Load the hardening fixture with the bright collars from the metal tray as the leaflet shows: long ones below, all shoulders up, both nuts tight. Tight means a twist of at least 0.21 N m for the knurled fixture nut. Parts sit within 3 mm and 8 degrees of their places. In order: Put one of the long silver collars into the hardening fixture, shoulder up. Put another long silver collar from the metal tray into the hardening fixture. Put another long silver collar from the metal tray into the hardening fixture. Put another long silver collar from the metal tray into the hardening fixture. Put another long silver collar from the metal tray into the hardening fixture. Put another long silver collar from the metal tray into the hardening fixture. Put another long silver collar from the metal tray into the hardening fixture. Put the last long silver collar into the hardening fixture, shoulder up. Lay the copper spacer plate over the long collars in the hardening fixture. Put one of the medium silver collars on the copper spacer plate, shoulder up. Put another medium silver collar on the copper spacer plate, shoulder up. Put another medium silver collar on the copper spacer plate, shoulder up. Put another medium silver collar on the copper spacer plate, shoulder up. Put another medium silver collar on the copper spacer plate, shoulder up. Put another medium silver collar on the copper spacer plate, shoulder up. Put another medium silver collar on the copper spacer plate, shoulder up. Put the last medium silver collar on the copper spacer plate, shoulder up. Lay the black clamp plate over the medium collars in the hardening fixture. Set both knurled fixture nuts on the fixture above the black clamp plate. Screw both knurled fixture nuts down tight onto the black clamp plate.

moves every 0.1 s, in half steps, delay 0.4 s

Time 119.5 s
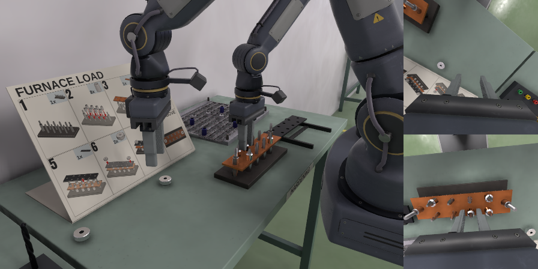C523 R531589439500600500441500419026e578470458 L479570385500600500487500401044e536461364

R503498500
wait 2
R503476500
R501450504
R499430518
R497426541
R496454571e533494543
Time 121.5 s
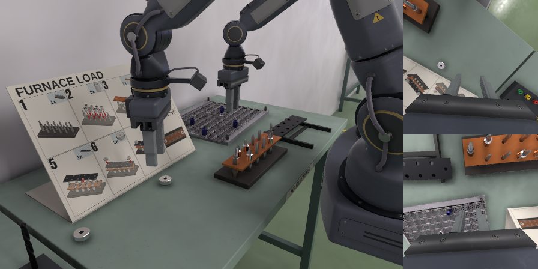C523 R526578487500600499441500419025e589473480 L479570385500600500487500401044e536461364

R491516602
R492532584
R496546559
R499542533
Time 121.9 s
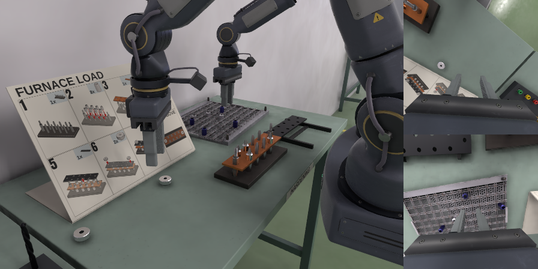C523 R524581513500600500441500419025e586483491 L479570385500600500487500401044e536461364

R500528511
R500514500
R500508500
hold
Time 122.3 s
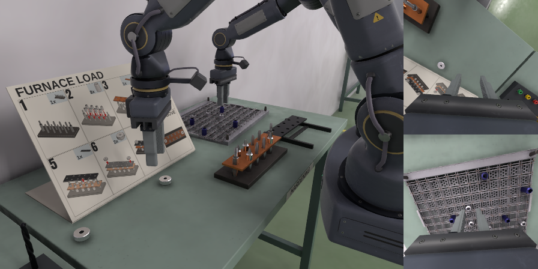C523 R522588528500600499441500419025e583491496 L479570385500600500487500401044e536461364

hold
hold
R500512497
R500526497
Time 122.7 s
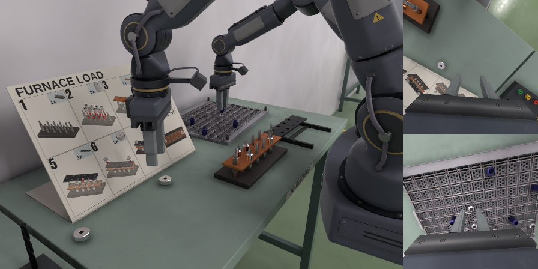C523 R522592530500600500441500419025e582494497 L479570385500600500487500401044e536461364

R500534497
R501530499500500500475
R501520499
hold
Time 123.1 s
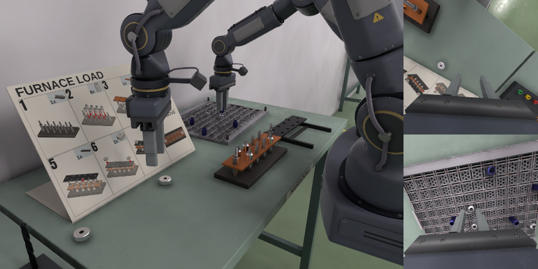C523 R522593530500600500441500419025e582495497 L479570385500600500487500401044e536461364

hold
R501498499
hold
hold
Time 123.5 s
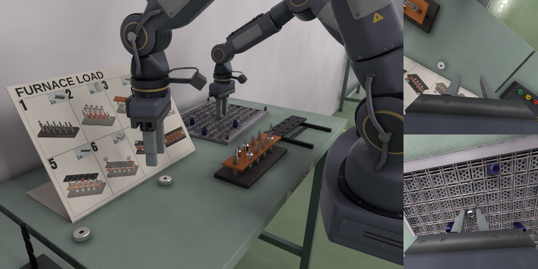C523 R522600530500600500441500419025e580499498 L479570385500600500487500401044e536461364

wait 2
R501474499
R501446496
R504420479
R510416457
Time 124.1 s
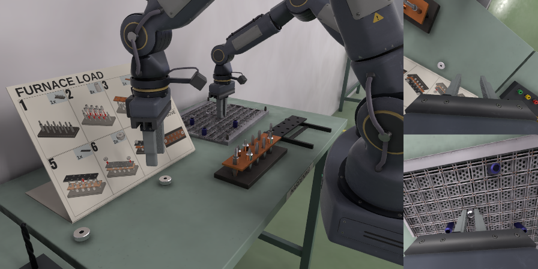C523 R521600530500600500441500419016e580499498 L479570385500600500487500401044e536461364

R517432428e531438471
R519460405
R520478389
R522486391
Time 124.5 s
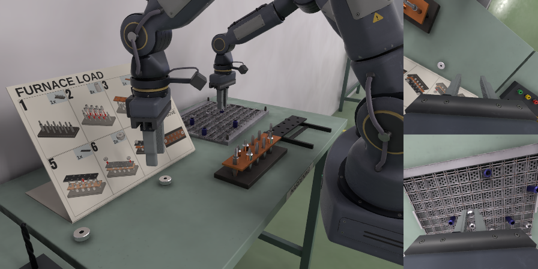C523 R522586526500600500441500419016e584489494 L479570385500600500487500401044e536461364

R522488391
R520488389
R522488388
R522488388
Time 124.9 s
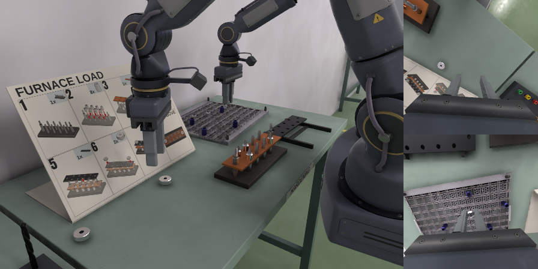C523 R526580507500600500441500419016e588479489 L479570385500600500487500401044e536461364

R522488391
R522488391
R522488391500498500500
R520488392
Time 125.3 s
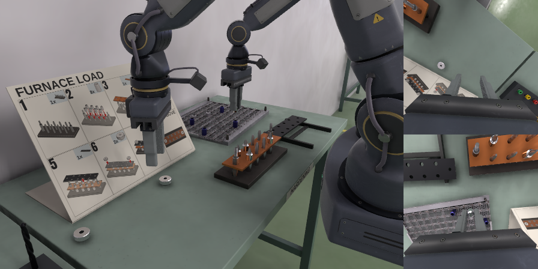C523 R530578484500600500441500419016e591471480 L479570385500600500487500401044e536461364

R522488391
R522490391
R521500401
R517512419
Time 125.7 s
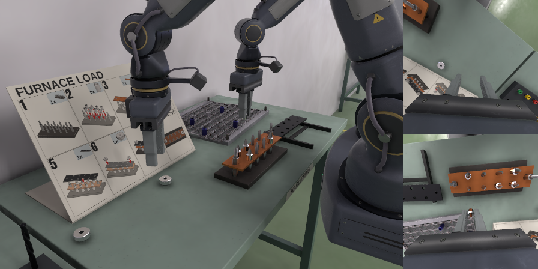C523 R534576461500600501441500419016e592465470 L479570385500600500487500401044e536461364

R512520447
R507522476
R504516493
R503508500
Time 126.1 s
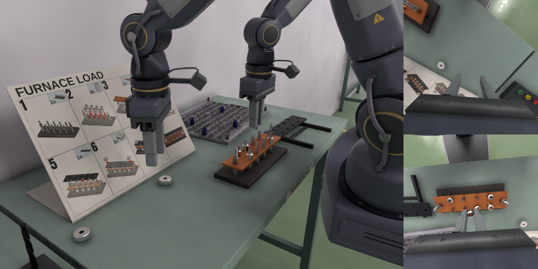C523 R538575439500600501441501419016e591462461 L479570385500600500487500401044e536461364

hold
R501500501
hold
hold
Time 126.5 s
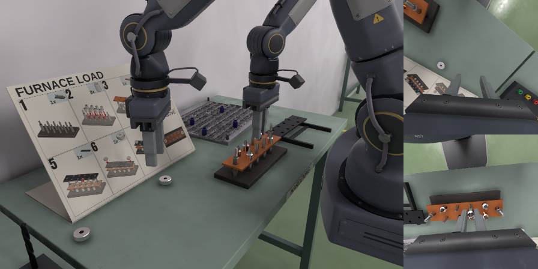C523 R539579434500600500441500419016e588463457 L479570385500600500487500401044e536461364

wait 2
R501510499
R500520500
R500528500
R501530501
R503532500
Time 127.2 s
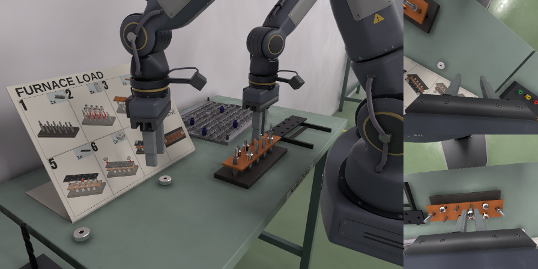C523 R539580434500600500441500419016e587464457 L479570385500600500487500401044e536461364

R503530500500500500510
R503520500499500501509
R503508500
R503500500500500500500
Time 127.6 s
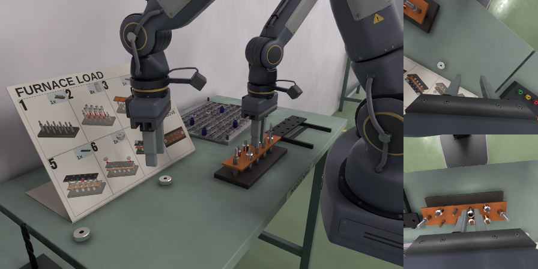C523 R538586434500600500441500419016e583465456 L479570385500600500487500401044e536461364

hold
hold
R500474500
R500448503
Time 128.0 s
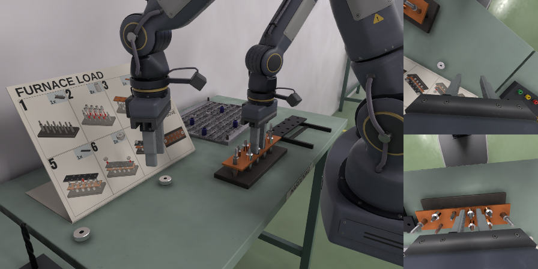C523 R538589434500600500441500419025e580467455 L479570385500600500487500401044e536461364

R496428521
R490428545e549482541
R480454575
R475488598
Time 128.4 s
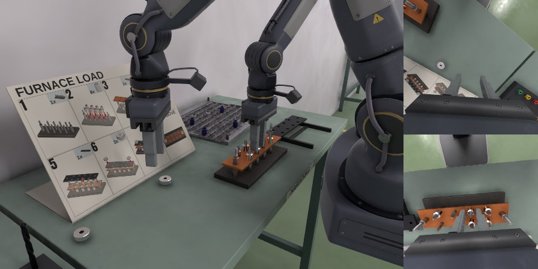C523 R538586434500600500441500419025e581467455 L479570385500600500487500401044e536461364

R472508607
R472510609
R474510605
R471508605
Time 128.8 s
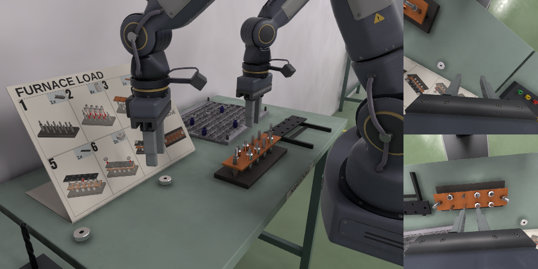C523 R535574446500600500441500419025e591463463 L479570385500600500487500401044e536461364

R471508605
R471510608
R474510605
R472508607
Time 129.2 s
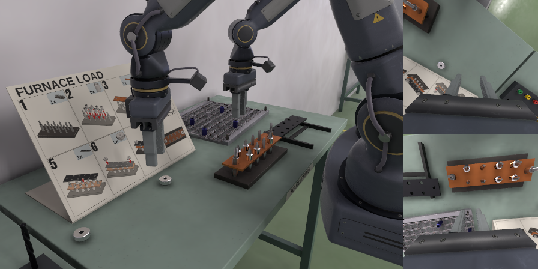C523 R529577468500600500441500419025e590467472 L479570385500600500487500401044e536461364

R470508607
R471508602
R471510605
R472510607
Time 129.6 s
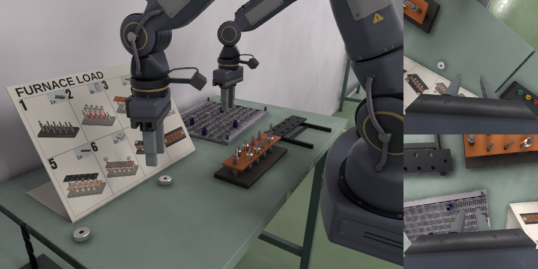C523 R522579491500600500441500419025e587474481 L479570385500600500487500401044e536461364

R472510607
R472514601
R476530588
R483544567
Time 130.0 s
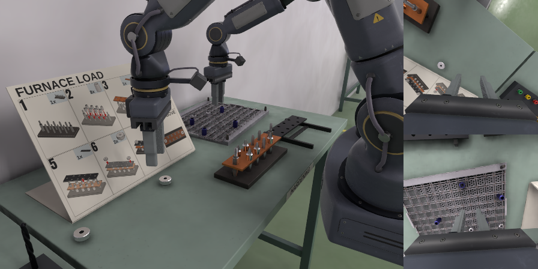C523 R516581514500600500441500419025e582485489 L479570385500600500487500401044e536461364

R489542537
R495530514
R499516501
R501508499
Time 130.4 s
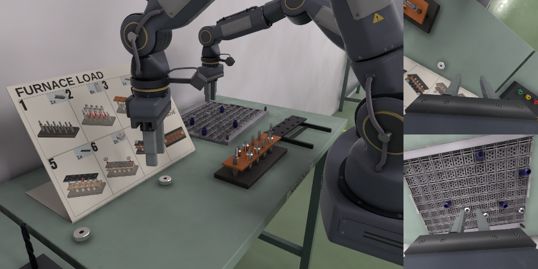C523 R510586534501600499441500419025e575501496 L479570385500600500487500401044e536461364

R501502499
hold
hold
hold
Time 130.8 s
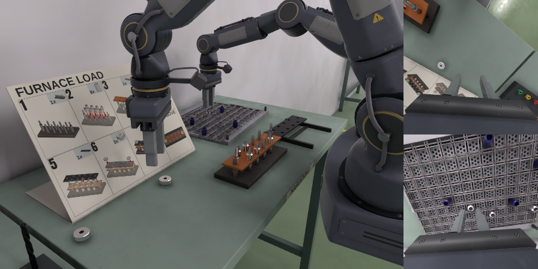C523 R509592538500600500441500419025e572510497 L479570385500600500487500401044e536461364

R503512500499502501500
R503526500
R503534497
R501530496500500500475
R501520499
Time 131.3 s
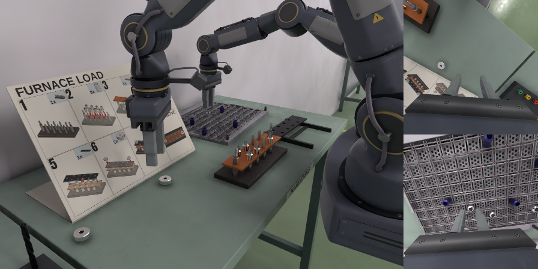C523 R509592538500600500441500419025e572510497 L479570385500600500487500401044e536461364

hold
R501500499
hold
hold
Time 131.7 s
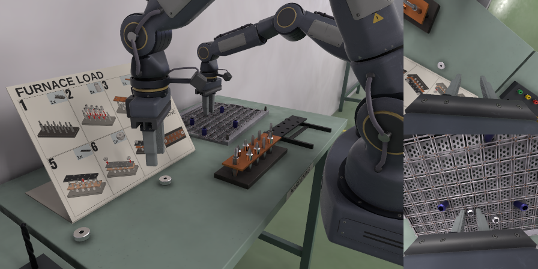C523 R509599537500600499441499420025e572513498 L479570385500600500487500401044e536461364

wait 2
R503476497
R503448494
R508422480
R515416459
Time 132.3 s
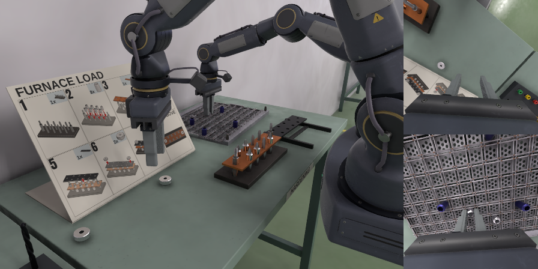C523 R509600538500600499441499420016e572514498 L479570385500600500487500401044e536461364

R524430432
R531458410
R533478399e536426474
R535484395500500500500
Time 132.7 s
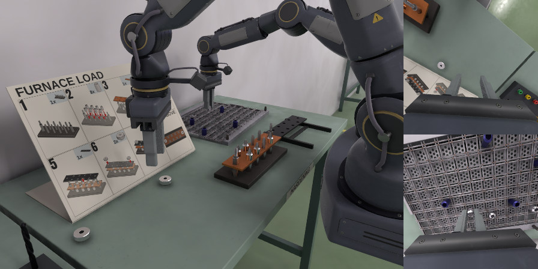C523 R510589535500600500441499420016e575502496 L479570385500600500487500401044e536461364

R535486395
R535488397
R535488395
R535488395
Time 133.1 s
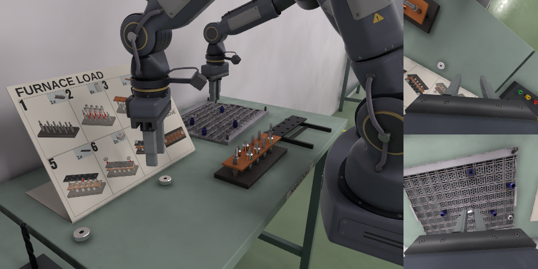C523 R515581519499600500441500420016e581488491 L479570385500600500487500401044e536461364

R535488395
R535488397
R536488396500498500500
R535488397
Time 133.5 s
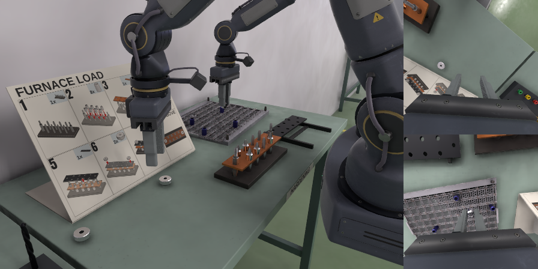C523 R523578494499600500441500420016e588474481 L479570385500600500487500401044e536461364

R535488397
R535492397499500499500
R531502407
R527514423
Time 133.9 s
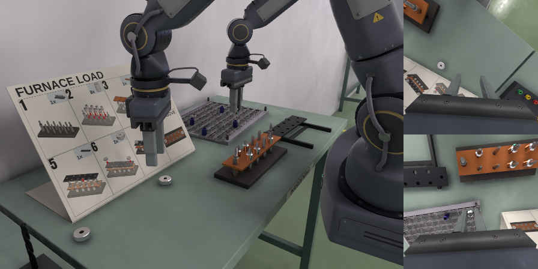C523 R529576475499600500441500419016e591468475 L479570385500600500487500401044e536461364

R517520453
R509520479
R503514494
R501508499
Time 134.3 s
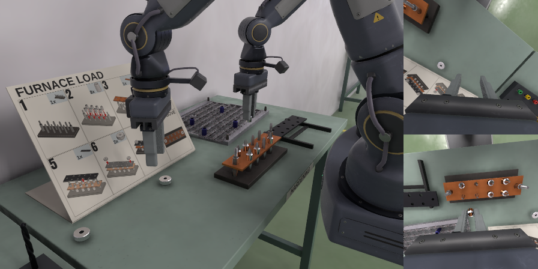C523 R536575454500600500441500419016e593463466 L479570385500600500487500401044e536461364

hold
R503500500
hold
hold
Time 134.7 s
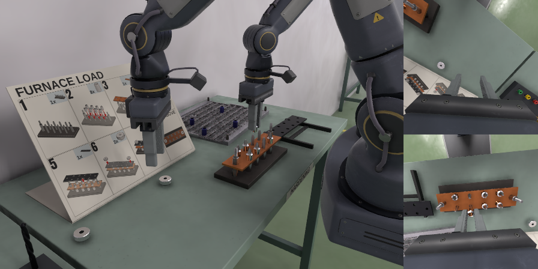C523 R538579447500600500441500419016e589464464 L479570385500600500487500401044e536461364

R500510503
R499520504
R499526501
R500528500
R503530500
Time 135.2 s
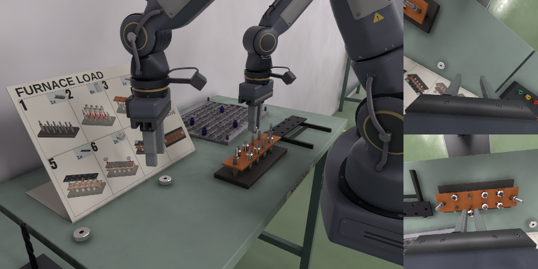C523 R538580447500600500441500419016e589464464 L479570385500600500487500401044e536461364

R503530500500500500510e477516503
R503520500500500500509e485512505
Re494506503
hold
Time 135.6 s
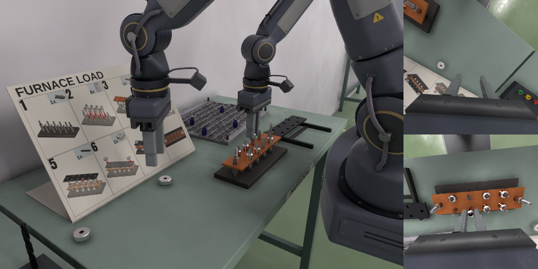C523 R537586448500600500441500419016e585466464 L479570385500600500487500401044e536461364

hold
hold
hold
hold
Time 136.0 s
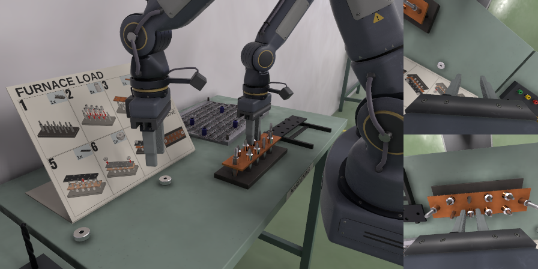C523 R537589448500600500441500419026e582468464 L479570385500600500487500401044e536461364

R501476501
R499452501
R489430512501494501500
R475428526503486503500
R456454546501476504500
R440488559503468506500
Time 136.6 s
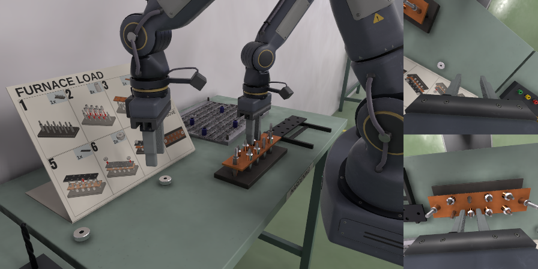C523 R537588448500600500441500419025e584468464 L479570385500600500487500401044e536461364

R433506566503466506500
R435508565503466506500
R433508566503464508500
R433510566503464508500
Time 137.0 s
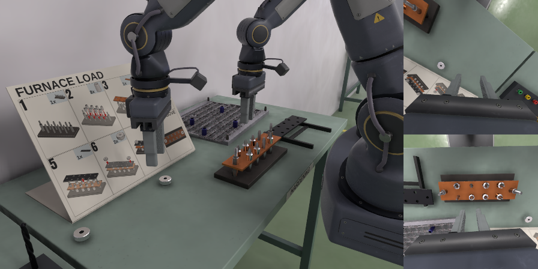C523 R530575455497600501452500412025e589466469 L479570385500600500487500401044e536461364

R432510565503464508500
R431510566502464507500
R433508564500466508500
R435508565500466508500
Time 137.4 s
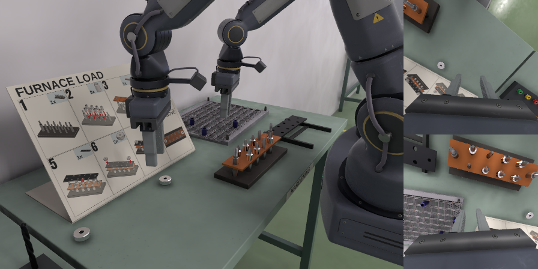C523 R517576467493600502473500404025e584472474 L479570385500600500487500401044e536461364

R435508565500466508500
R432510565500464508500
R435512562500466508500
R436518561500466508500
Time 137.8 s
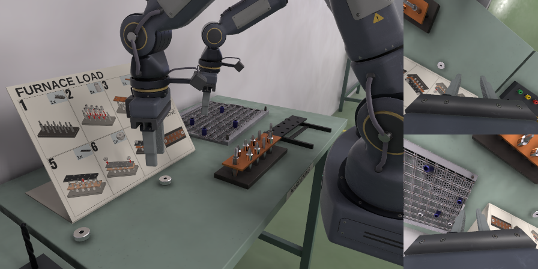C523 R502579481488599500499500400025e578482482 L479570385500600500487500401044e536461364

R446532551499472507500
R461544538499478504500
R479540519500488503500
R493526507500496503500
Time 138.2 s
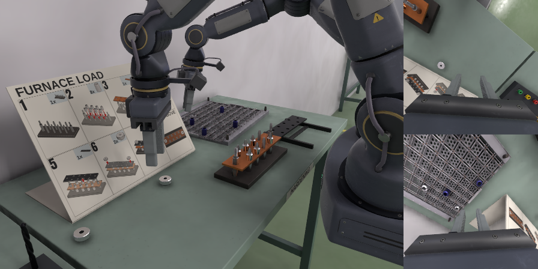C523 R488581495484599496524500403025e571496488 L479570385500600500487500401044e536461364

R500514503
R503508500
R501502499
hold
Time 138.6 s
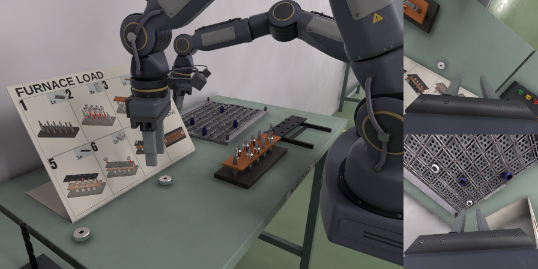C523 R479589504482598492540499408025e564512489 L479570385500600500487500401044e536461364

hold
hold
R501512499
R501528499
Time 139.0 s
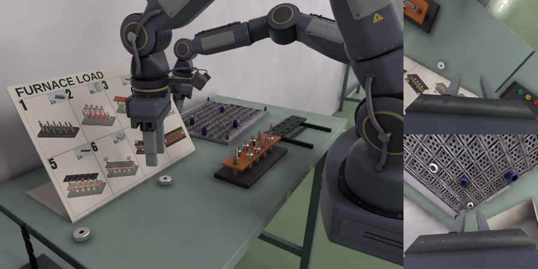C523 R479591504481598492540500408025e564514489 L479570385500600500487500401044e536461364

R503536500
R503532500500500500475
R503520497
hold
hold
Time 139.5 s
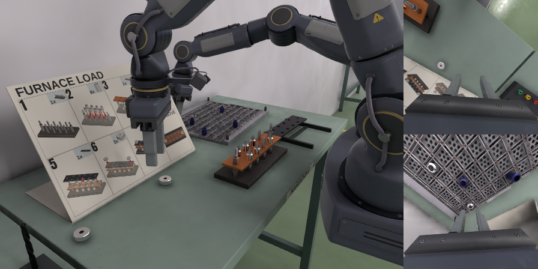C523 R479594504481598492540500408025e563515489 L479570385500600500487500401044e536461364

R503498500
hold
hold
hold
